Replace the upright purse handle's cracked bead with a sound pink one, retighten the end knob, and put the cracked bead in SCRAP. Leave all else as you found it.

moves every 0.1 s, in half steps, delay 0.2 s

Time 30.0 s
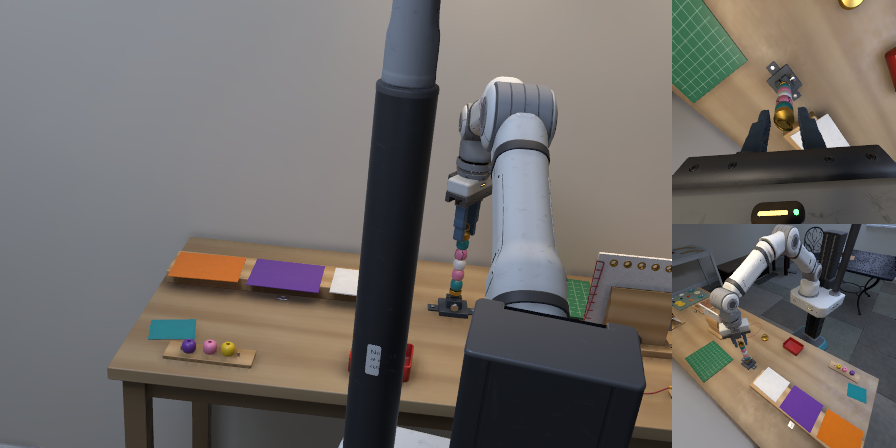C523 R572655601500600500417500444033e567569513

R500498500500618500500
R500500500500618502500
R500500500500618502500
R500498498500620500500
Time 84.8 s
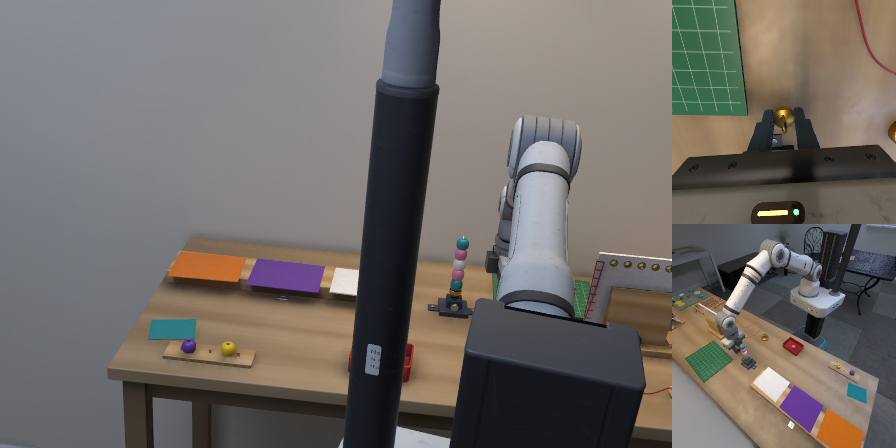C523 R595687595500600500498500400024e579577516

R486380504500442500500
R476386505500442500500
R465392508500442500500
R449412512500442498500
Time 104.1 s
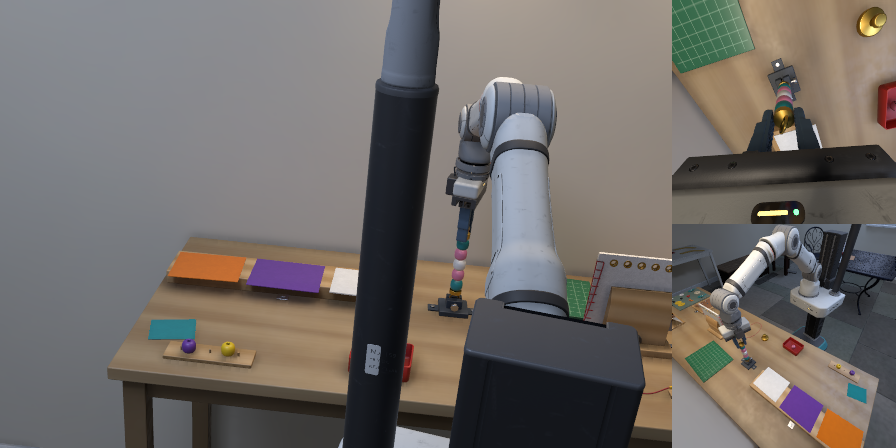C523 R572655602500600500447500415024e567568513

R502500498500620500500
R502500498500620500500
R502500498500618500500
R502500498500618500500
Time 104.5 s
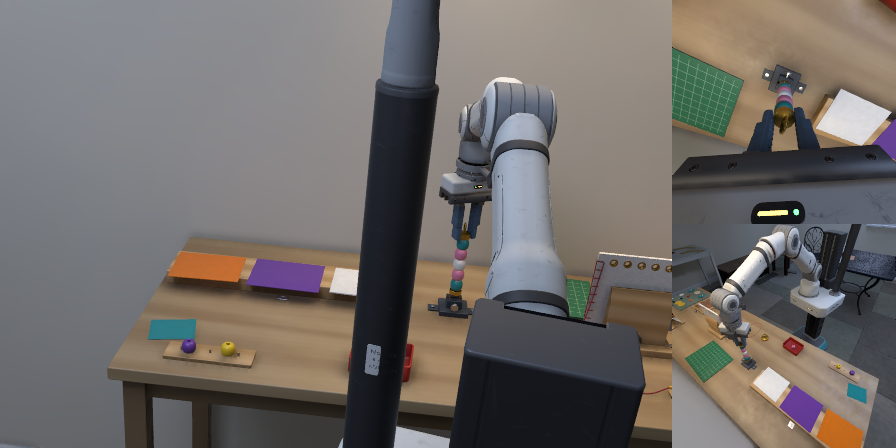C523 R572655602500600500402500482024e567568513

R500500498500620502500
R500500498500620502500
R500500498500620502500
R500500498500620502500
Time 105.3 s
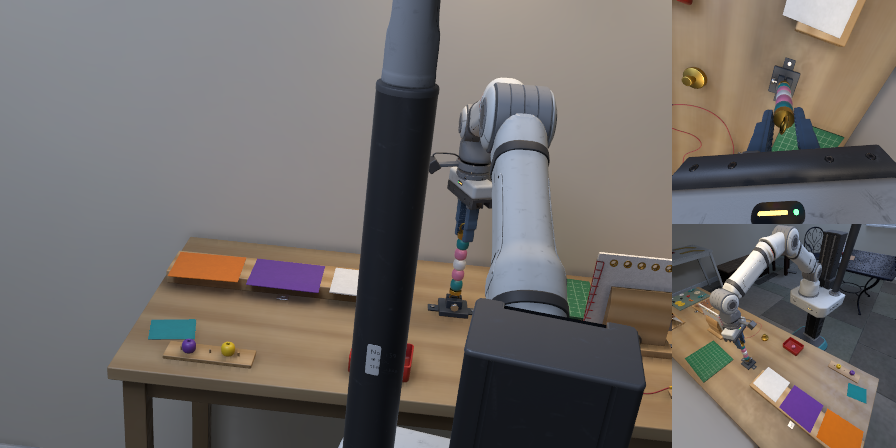C523 R572655601500600500490500599024e567569513

R500500498502620500500
R500500498500610502500
R500500498500590502500
R500500500500562500500
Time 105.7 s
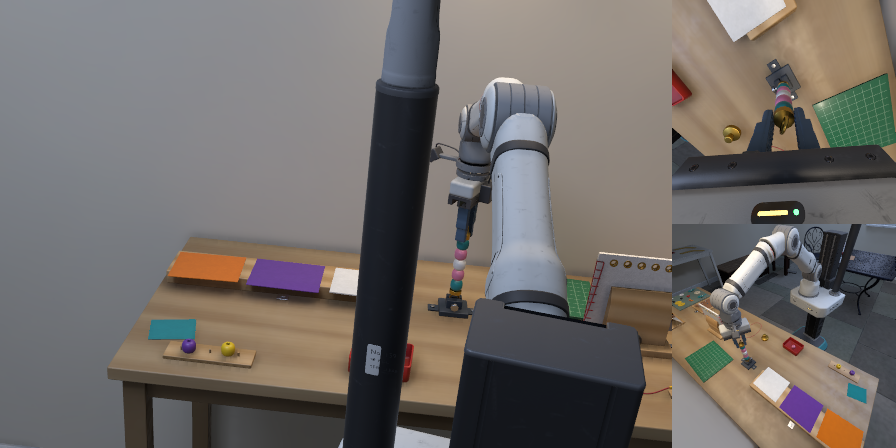C523 R572655601500600500565500576024e567569513

R500500500500530500500
hold
hold
R500500500500500500510
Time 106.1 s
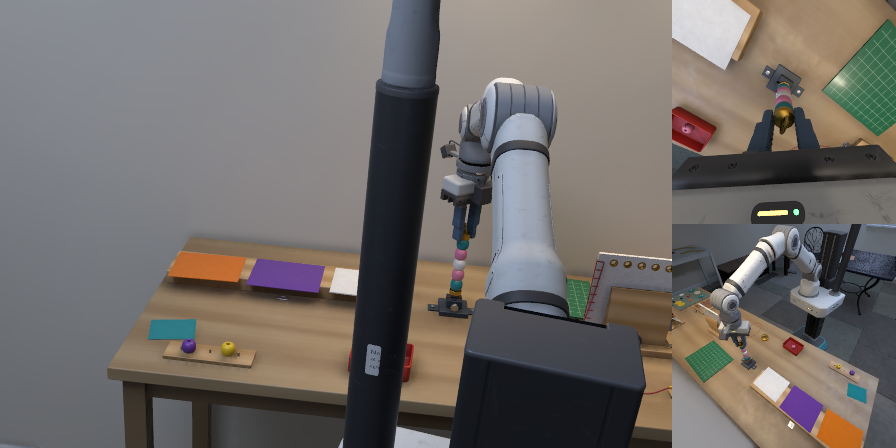C523 R572655601500600500584500555024e567569513

R500500500500500500509
hold
hold
hold
hold
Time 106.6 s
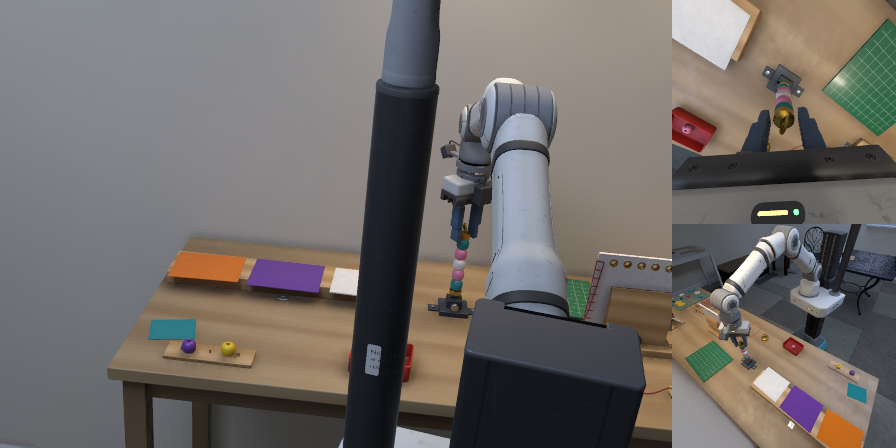C523 R572656601500600500584500555033e567569513

R500498498500496500500
R500498498500478500500
R500498500500452500500
R500500500500420500500
R500500500500398500500
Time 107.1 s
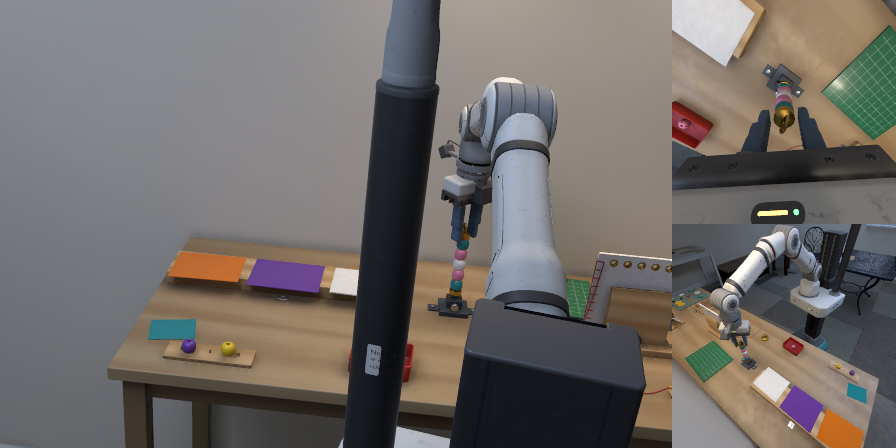C523 R572655601500600500574500567033e567569513

R500500500500386500500
R500500500500382500500
R500500500500380498500
R500500498500382498500
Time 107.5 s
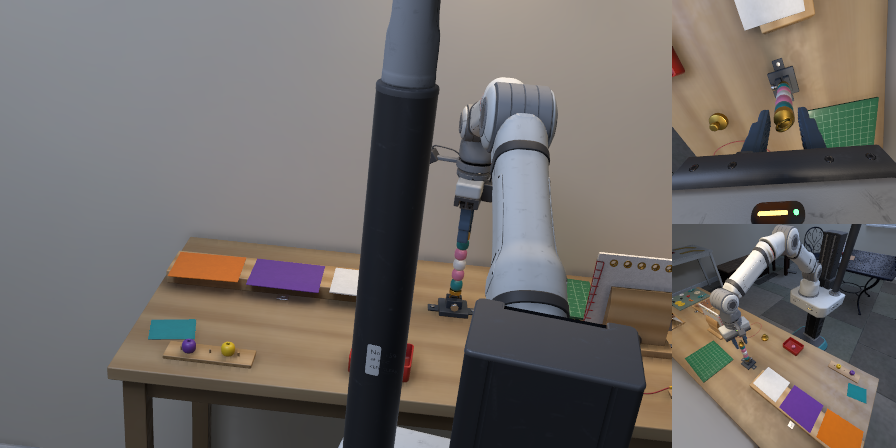C523 R572656601500600500508500600033e567569513

R500498498500382500500
R500500500500382500500
R500500500500382500500
R500500500500382498500
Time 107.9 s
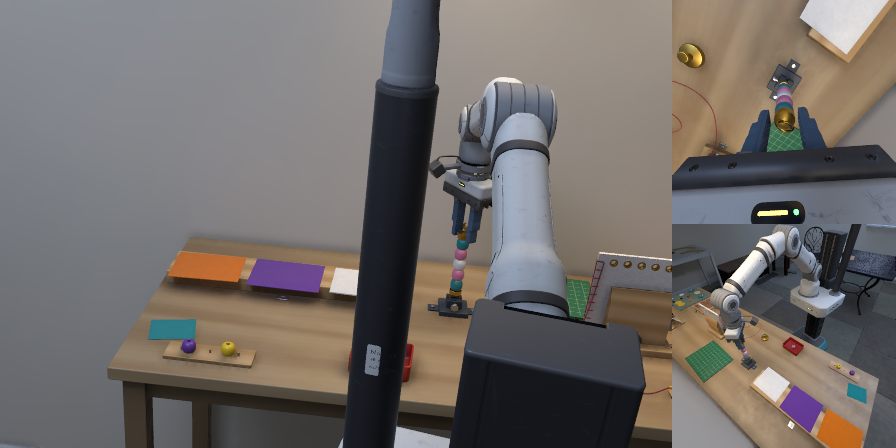C523 R572655601500600500432500573033e567568512

R500498498500382498500
R500498500500380498500
R500500500498380500500
R500500500498382500500
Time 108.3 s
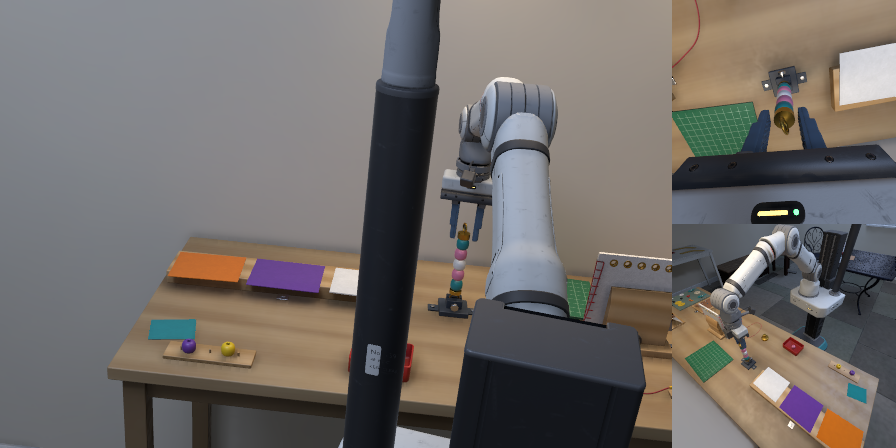C523 R572655601500600500400500499033e567568512

R500500500500382500500
R500498498502382498500
R500498498500382498500
R500500500500382498500
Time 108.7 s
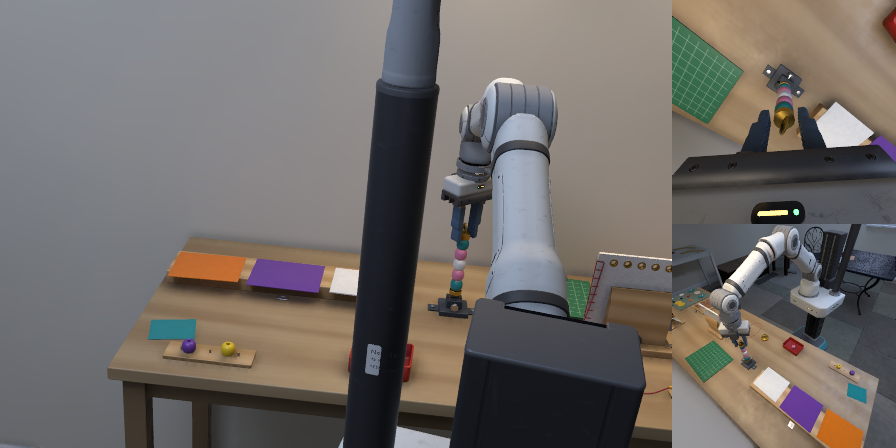C523 R572655601500600500433500426033e567568512

R500500500500382500500
R500500500500382500500
R500498498500382500500
R500500500500384498500
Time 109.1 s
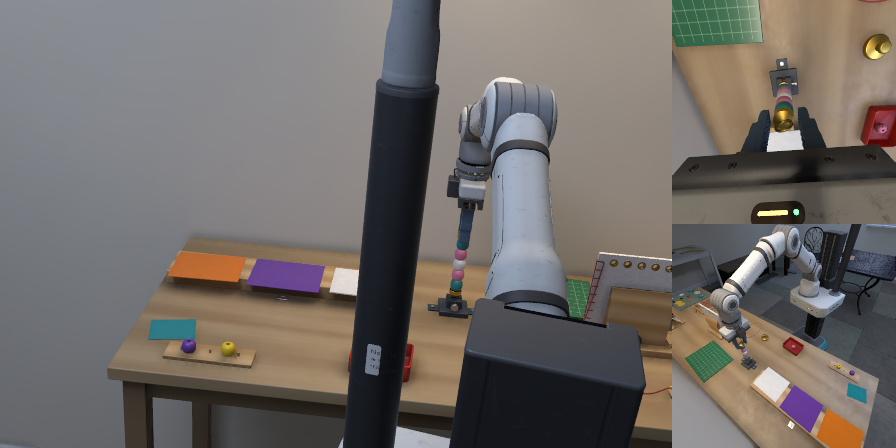C523 R572655601500600500519500402033e567568512

R500500500500400498500
R500500500500422500500
R500500500500454500500
hold
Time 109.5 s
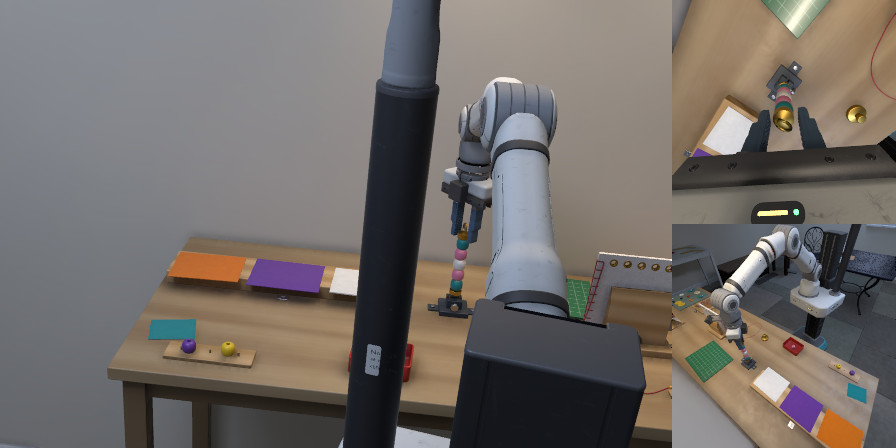C523 R572656601500600500574500433033e567568513

hold
hold
hold
R500500500500500500467
hold
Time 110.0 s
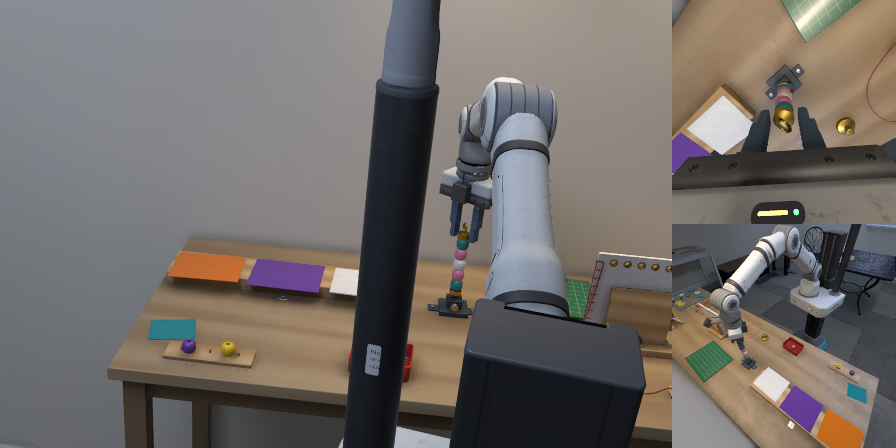C523 R572656601500600500576500435033e567568512

hold
R500498498
hold
hold
hold
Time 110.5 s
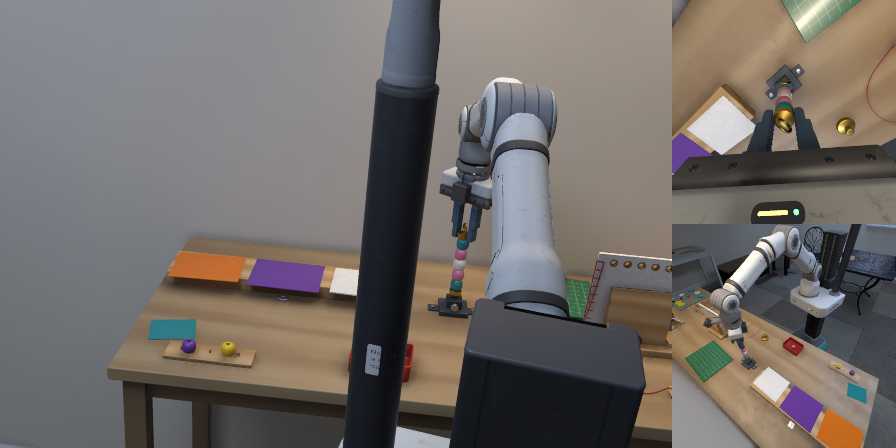C523 R572656601500600500576500435024e567568512

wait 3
R500498498500512500500
R500498498500532500500
R500498498500560500500
R500498498500586502500
R500498498500604502500
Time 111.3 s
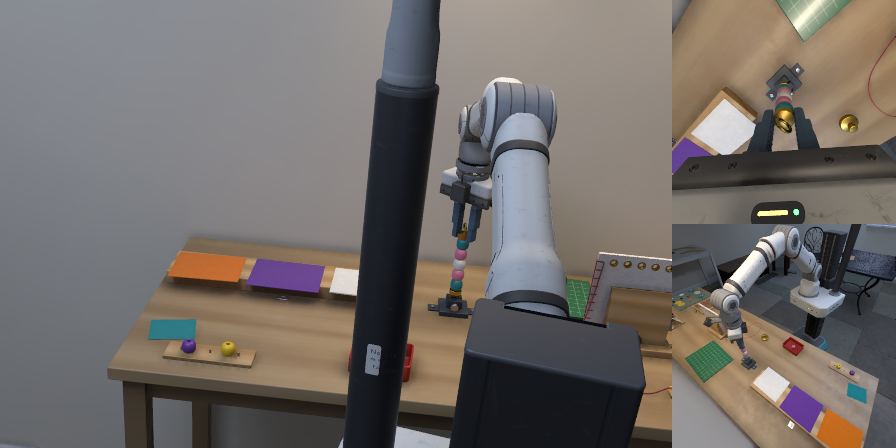C523 R572656601500600500566500425024e567568513

R500498498500610502500
R500498498500612500500
R500498498500612500500
R500498498500610500500
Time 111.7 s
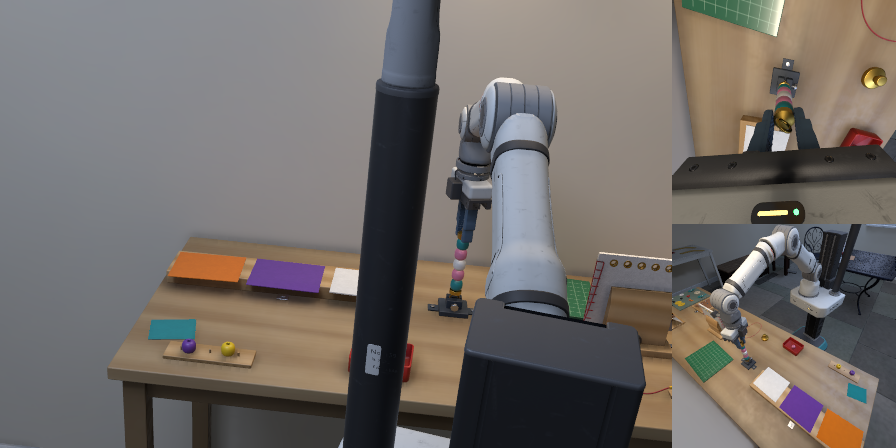C523 R572656601500600500491500400024e567569513

R500498498500610500500
R500498498502612500500
R500498498502612500500
R500498498500612502500
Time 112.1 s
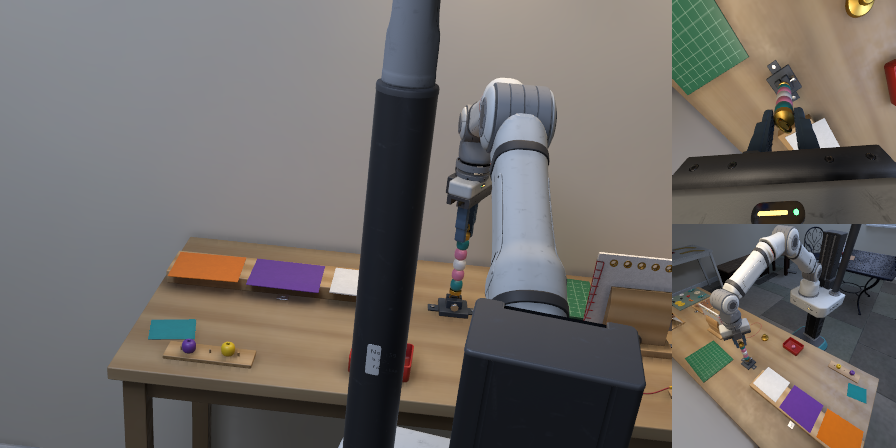C523 R572656601500600500431500428024e567569513

R500498498500610502500
R500498498500610502500
R500498498500612500500
R500498498500612500500
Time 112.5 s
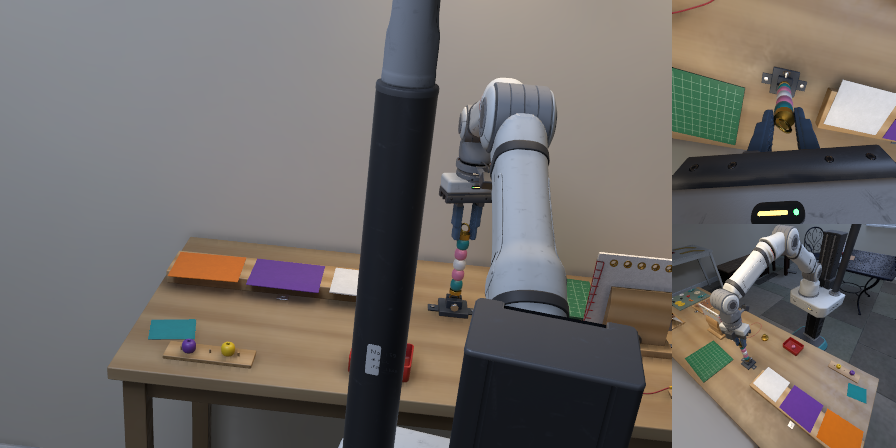C523 R572656601500600500400500497024e567569513

R500498498500612502500
R500496498500610502500
R500496498502610500500
R500496498502612500500
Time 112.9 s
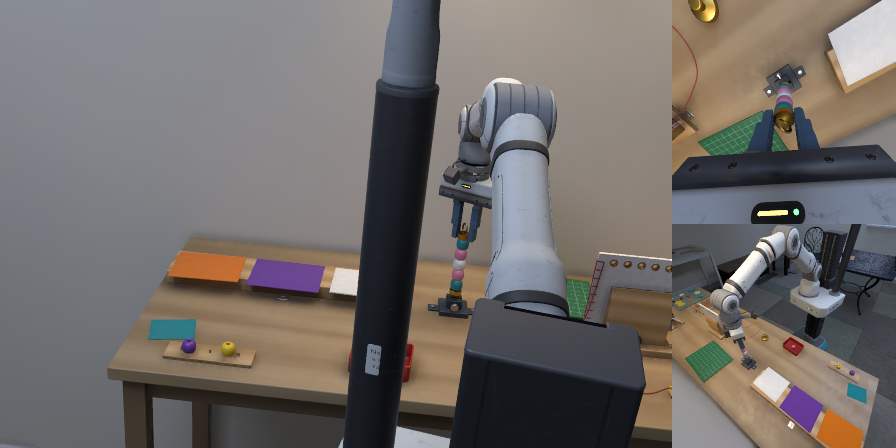C523 R572656601500600500427500568024e567569513

R500496498502612502500
R500496498500604502500
R500496498500592502500
R500496498500578500500
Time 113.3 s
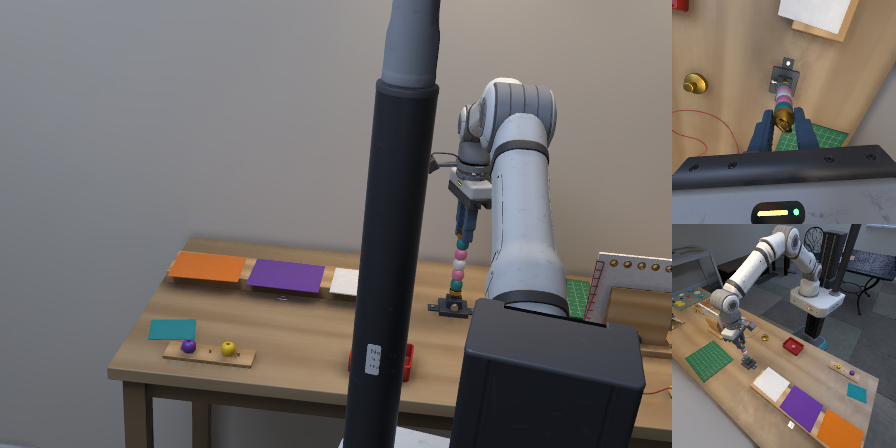C523 R572656601500600500495500600024e567569513

R500496498500564500500
R502498498500552500500
R502498498500542500500
R500498498500530500500
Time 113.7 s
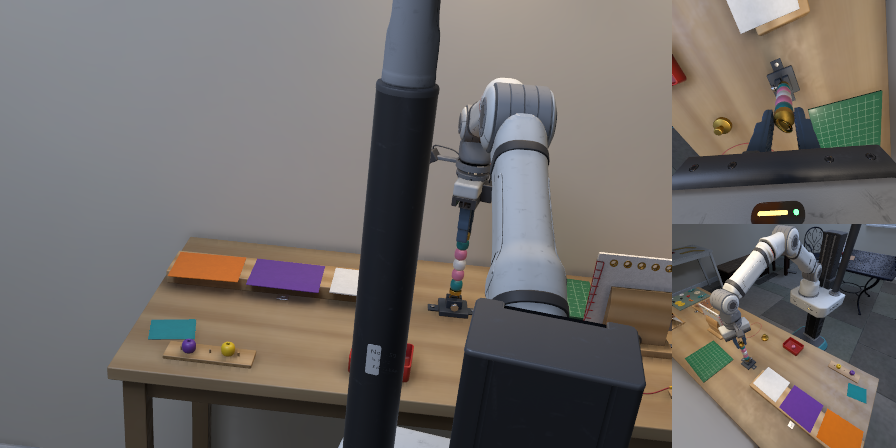C523 R572656601500600500547500588025e567569513

hold
hold
hold
R500498500500502500531
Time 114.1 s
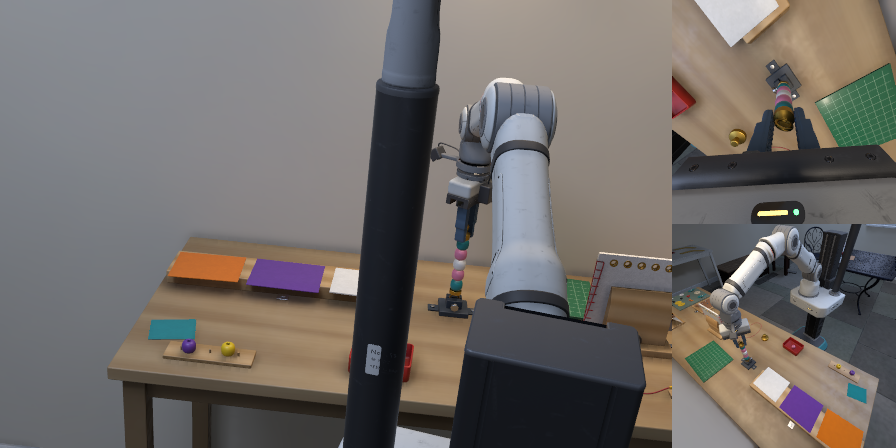C523 R572656601500600500558500581024e567569513

hold
hold
hold
hold
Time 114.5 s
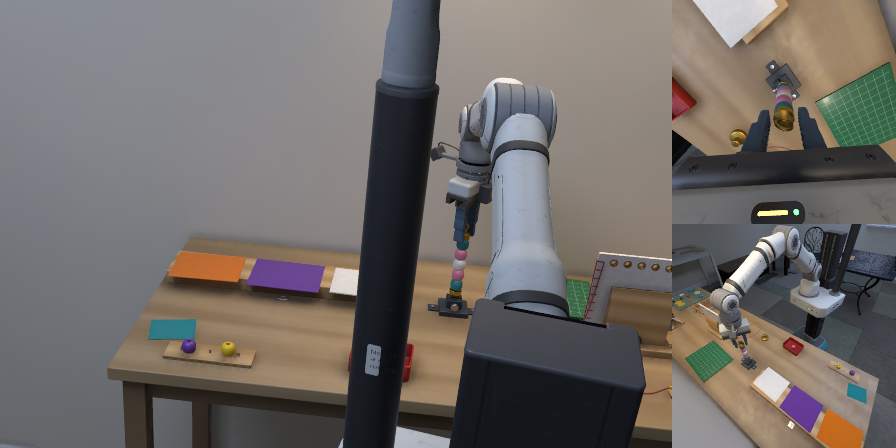C523 R572655601500600500559500581043e567569513

hold
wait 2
R500494498
R500482498
R500464498
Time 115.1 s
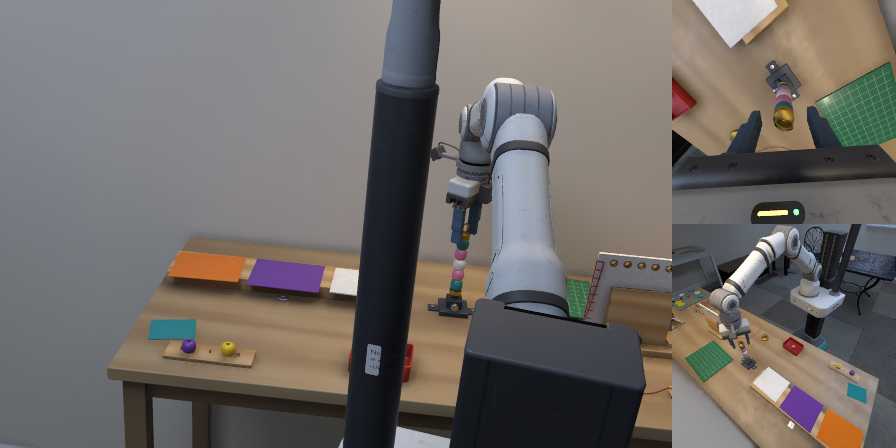C523 R572655601500600500559500581055e567569513

R499446496
R497434480
R496430456
R496436434
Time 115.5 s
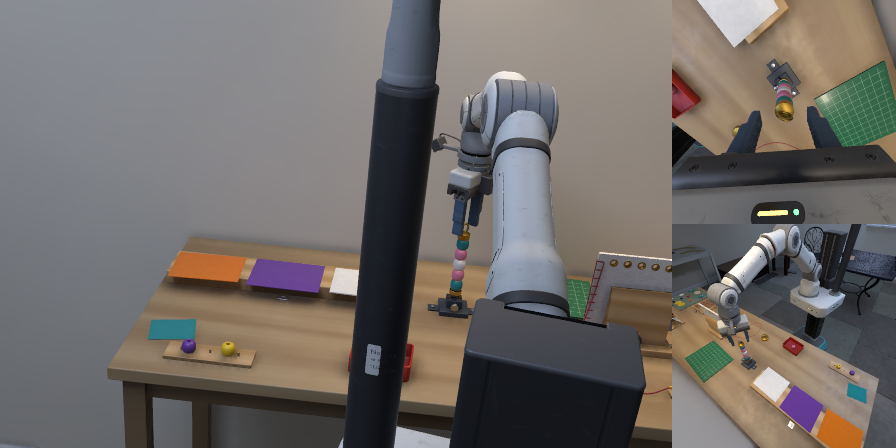C523 R572648601500600500559500581055e567565510

R497448428
R498464438
R498476456
R499486476
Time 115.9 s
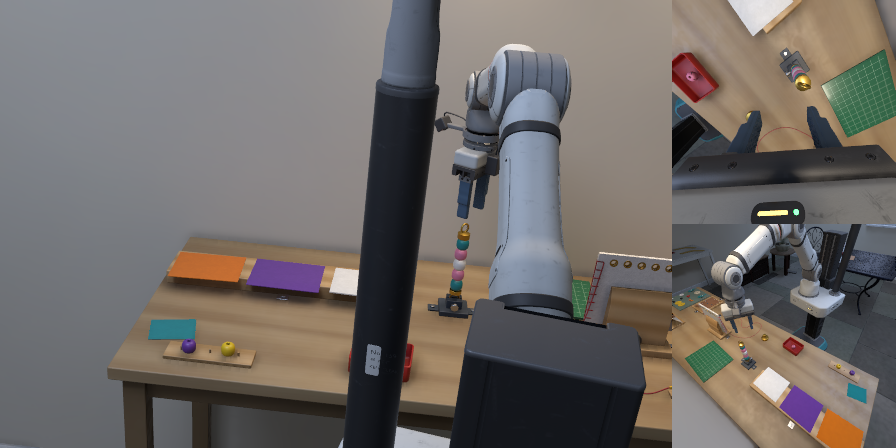C523 R572635587500600500559500581055e566551497

R499494490
hold
hold
hold
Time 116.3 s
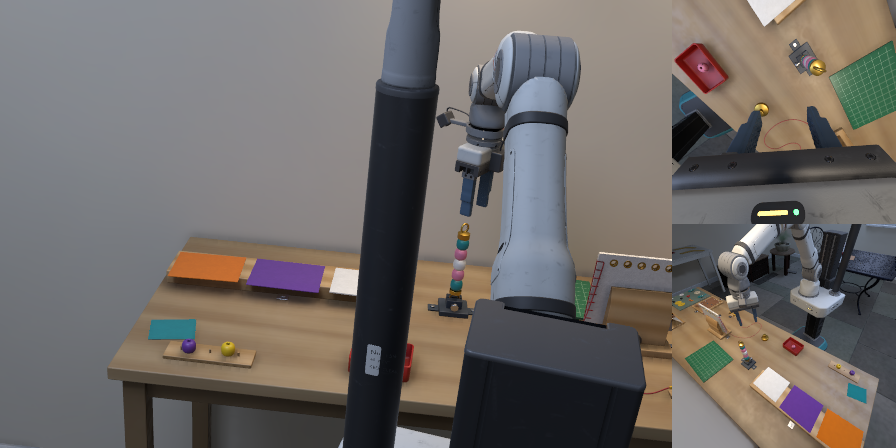C523 R571633584500600500559500581055e566549494

hold
hold
hold
hold
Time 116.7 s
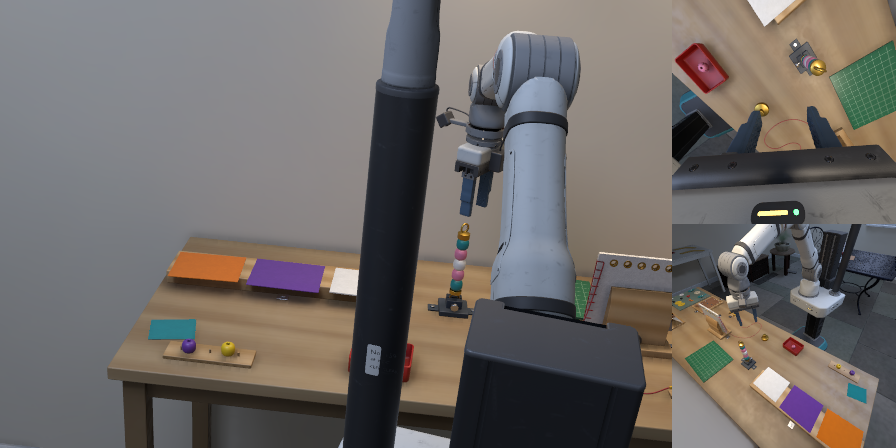C523 R571633584500600500559500581055e566549495

hold
hold
hold
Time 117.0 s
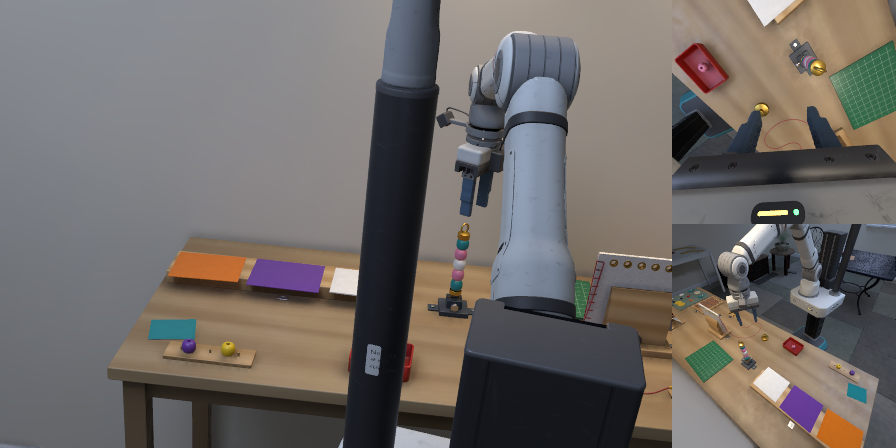C523 R571633584500600500559500581055e566549495

hold
hold
hold
hold
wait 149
done
